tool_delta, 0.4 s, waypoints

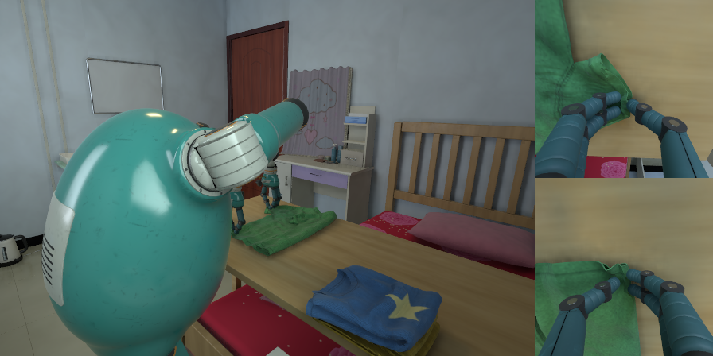R -117 435 990, 0 100 0, -70 0 71, 9, tips 0 -14 145, 12 12 147, -12 13 147. L 16 436 1255, 0 100 1, -71 0 71, 8, tips 0 13 145, 12 -12 146, -12 -12 146. Base. Camera 1273, 0 24 97, 100 -1 0

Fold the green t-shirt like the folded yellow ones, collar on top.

R500496502500500500491t500508500i500491499m500492499 L500497503499500500492t500492500i500505501m500505501 B500500500
